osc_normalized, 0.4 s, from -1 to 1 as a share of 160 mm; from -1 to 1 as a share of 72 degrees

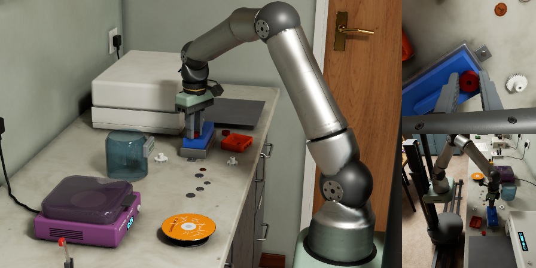R 457 -342 73, 0 0 -100, 48 88 0, 24. Camera 77 1369 752, 19 -91 -36, -98 -21 1

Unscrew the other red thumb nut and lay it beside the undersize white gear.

[-0.001, -0.001, 0.001, 0.000, 0.000, 0.654, 1.00]
